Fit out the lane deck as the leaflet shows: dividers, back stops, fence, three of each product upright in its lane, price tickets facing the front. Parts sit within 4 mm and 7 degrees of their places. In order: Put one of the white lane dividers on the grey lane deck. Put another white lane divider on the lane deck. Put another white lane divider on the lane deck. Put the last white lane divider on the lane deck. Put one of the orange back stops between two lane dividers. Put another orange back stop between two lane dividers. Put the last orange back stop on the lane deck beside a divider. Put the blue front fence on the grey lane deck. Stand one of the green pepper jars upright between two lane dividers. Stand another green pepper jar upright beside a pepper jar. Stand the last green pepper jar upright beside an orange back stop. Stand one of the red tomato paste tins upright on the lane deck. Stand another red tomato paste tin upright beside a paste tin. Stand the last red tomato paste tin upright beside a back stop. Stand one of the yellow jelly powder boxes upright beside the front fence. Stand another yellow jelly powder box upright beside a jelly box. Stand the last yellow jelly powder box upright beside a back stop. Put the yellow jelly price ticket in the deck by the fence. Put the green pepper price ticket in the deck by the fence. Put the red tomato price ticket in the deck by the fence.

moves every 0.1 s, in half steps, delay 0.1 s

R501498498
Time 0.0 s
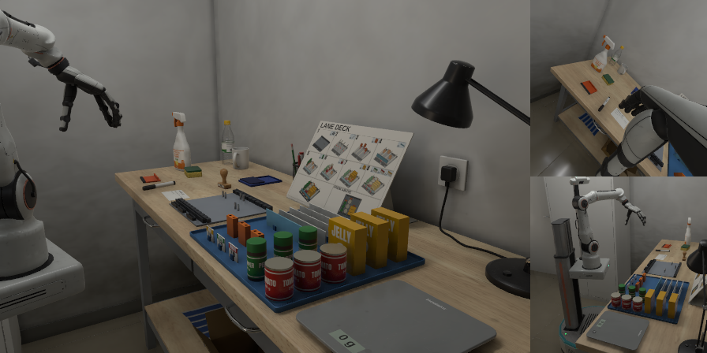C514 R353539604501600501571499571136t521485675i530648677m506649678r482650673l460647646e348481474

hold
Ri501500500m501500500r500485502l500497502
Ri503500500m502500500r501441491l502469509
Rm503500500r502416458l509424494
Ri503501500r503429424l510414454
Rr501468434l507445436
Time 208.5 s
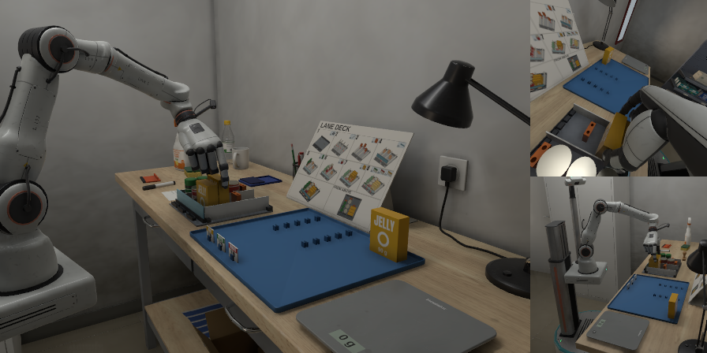C514 R463579564518598511550501414054t522515677i522618678m509564590r486560580l469559572e378486499

R497508497
R497508497
R497506497
hold
hold
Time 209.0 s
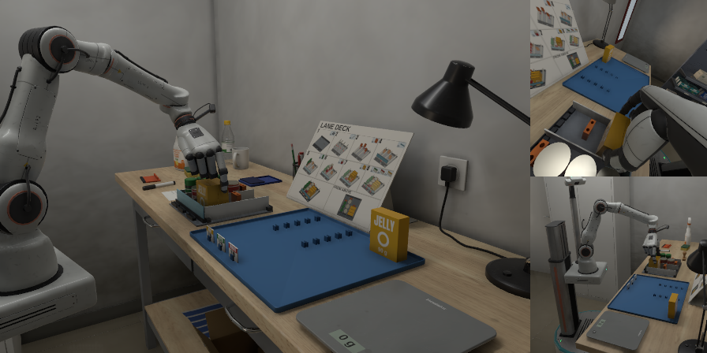C514 R463581564518598512550501414054t522515677i522618678m509564590r486560580l469559572e378486499

Rt501510500i500490500m500500499
R500500498t500503500i500497500m500500499
Rt500499500i500501500m500500501
R500498498t500499500i500501500m500500501
Rt500498500i500501500
Rt500498500i500502500
R500496498t500494500i500505500m500499502r500499502l500499502
R500490498t500492500i500508500m500499508r501496504
R500474498t500494500i500505500m500498510r500498508l500499506
R503460495m500499510l502496506
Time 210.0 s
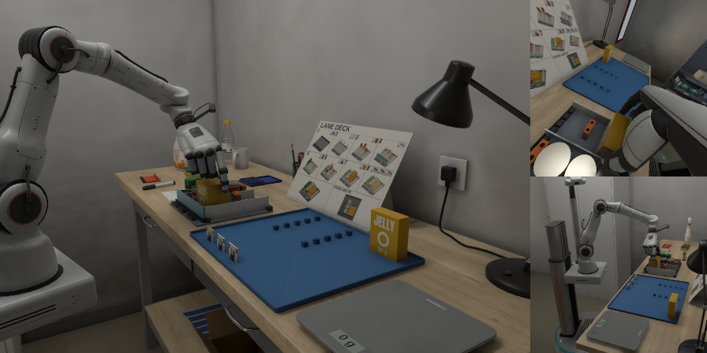C514 R463581564518598511550501414065t522508677i521625678m509563593r486558582l469558573e378486499

R520450481m500500507r500500505l501498508
R541450466501500498500m500500505r500500503
R562462450503500497500r500500503l500501504
R576476441503500495500r500500503
R583486435r500500503l501500502
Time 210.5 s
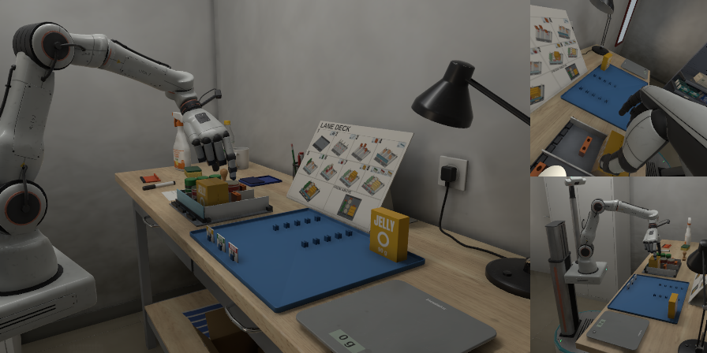C514 R471569557519597513550501414068t522505677i521627678m509562605r486557590l469556583e378485494

R583492435501500494500r500500503l501499501
R585494433503502493500
R583496433503502493500
R583496435503500493500
R585498435503500493500
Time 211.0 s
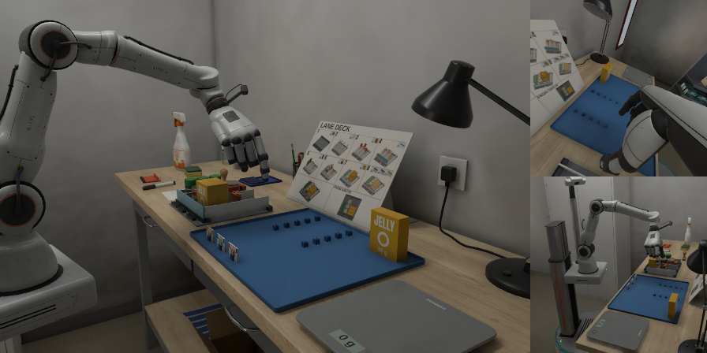C514 R495567540522596515550501414068t522505677i521627678m509561605r486557594l470555584e383485490

R585498433
R583498435501500494500
R583498435502500491500
R583498435502502491500
R583500435503502493500
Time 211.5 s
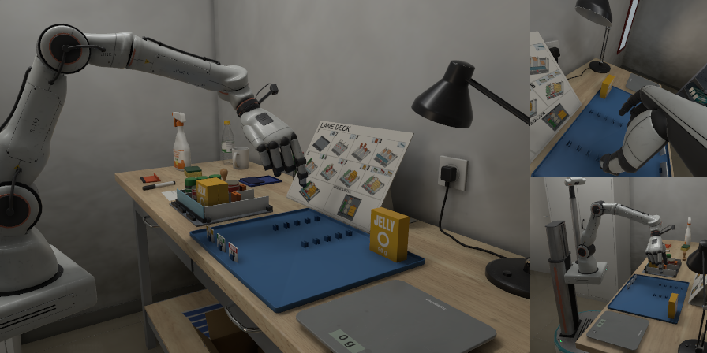C514 R519566522526595517551501414068t522505677i521627678m509561605r486557594l470555584e392487488

R584502437503500493500
R583502435501500494500
R583502435501500494500
R584504437502500491500
R584506437502502491500
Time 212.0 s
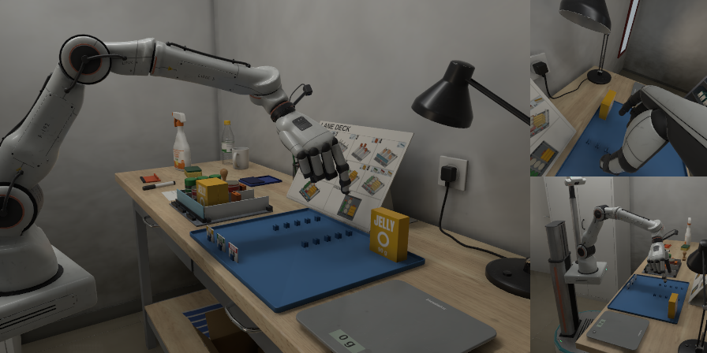C514 R542567504529594518551501414068t522505677i521627678m509561605r486557594l470555584e406494486

R583510435503502493500
R582512437503500493500
R573514444503500493500
R561518453503500493500
R544522467501500494500
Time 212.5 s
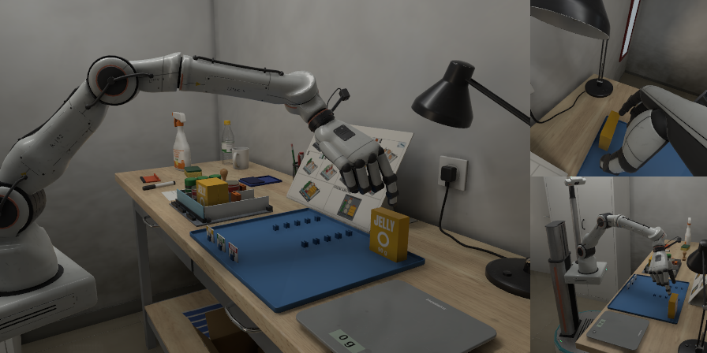C514 R565570487533592520551501414068t522505677i521627678m509561605r486557594l470555584e421505482

R526522481
R511514493
hold
hold
R499498502
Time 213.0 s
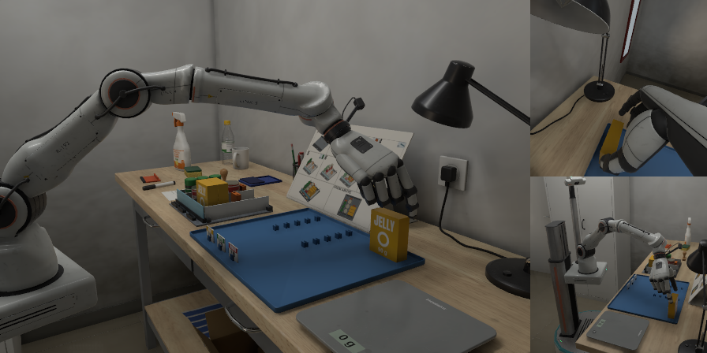C514 R572575482535591520551500414068t522505677i521627678m509561605r486557594l470555584e427510480

hold
hold
R497502503
R497508505500502498500
R497514505
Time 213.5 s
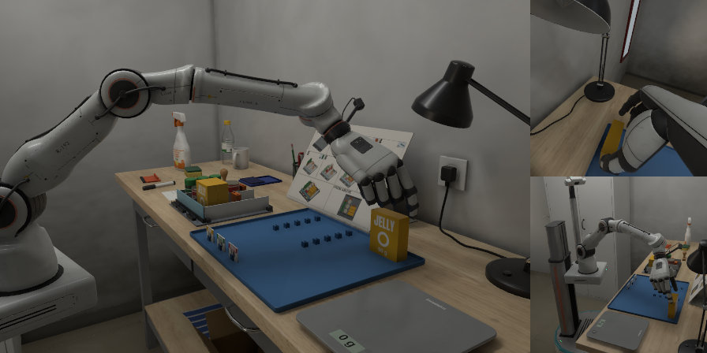C514 R572575482535591520551500414068t522505677i521627678m509561605r486557594l470555584e427510480

R496518501
R498520499
R498520499
R498514500
R496508499
